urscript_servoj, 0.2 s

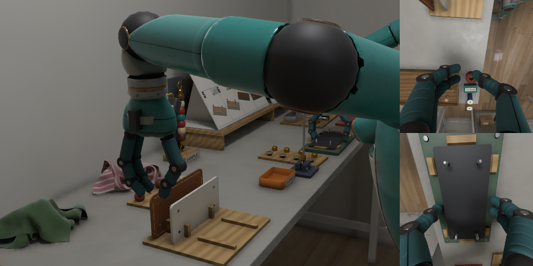R joints 75 102 -86 95 104 -61 6, 392 -543 29, 0 1 -100, 100 0 0, 87, tips 0 -55 145, 12 50 147, -12 50 147. L joints 72 102 -48 106 -75 93 -155, 408 438 200, 0 0 -100, -100 3 0, 20, tips 0 19 145, 12 -18 146, -12 -18 146. Torso joints 454. Base. Camera -17 1016 484, 49 -83 -27, -87 -50 -3
servoj([1.3069, 1.7853, -1.5095, 1.6540, 1.8132, -1.0597, 0.1134]) # right
rq_move(78) # right
set_thumb([0.000, -0.055, 0.145]) # right
set_index([0.012, 0.050, 0.147]) # right
set_middle([-0.012, 0.050, 0.147]) # right
servoj([1.2532, 1.7776, -0.8424, 1.8512, -1.3152, 1.6148, -2.7076]) # left
rq_move(214) # left
set_thumb([0.000, 0.019, 0.145]) # left
set_index([0.012, -0.018, 0.146]) # left
set_middle([-0.012, -0.018, 0.146]) # left
set_torso([0.454])
set_base([0.000, 0.000, 0.0000])

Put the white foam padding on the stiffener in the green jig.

rq_move(59) # right
set_thumb([0.000, -0.058, 0.145]) # right
set_index([0.012, 0.057, 0.147]) # right
set_middle([-0.012, 0.057, 0.147]) # right
rq_move(215) # left
